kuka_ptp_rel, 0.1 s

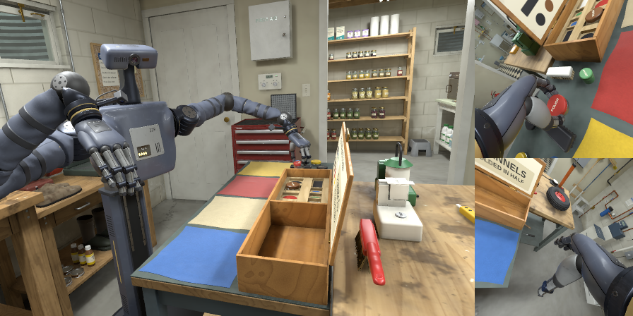R joints 65 65 -28 122 -108 104 -138, 469 -317 247, 0 0 -100, 100 0 0, 96, tips 15 -12 123, 21 106 124, 4 106 125, -13 107 122, -28 104 102. L joints 43 103 -62 89 128 -42 -47, 416 596 53, 1 1 -100, -95 30 0, 45, tips 15 -16 124, 24 -75 125, 6 -76 125, -10 -42 57, -22 -41 51. Torso joints 671. Base. Camera 1039 -618 432, -61 75 -25, 78 62 -7

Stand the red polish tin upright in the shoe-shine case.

L: PTP_REL {A1 0.25, A2 0.38, A3 2.46, A4 0.51, A5 -1.07, A6 -2.46, A7 1.66}
L: GRIP(30.3)
L: SET_ring({ring_x -0.3, ring_y -1.2, ring_z -0.6})
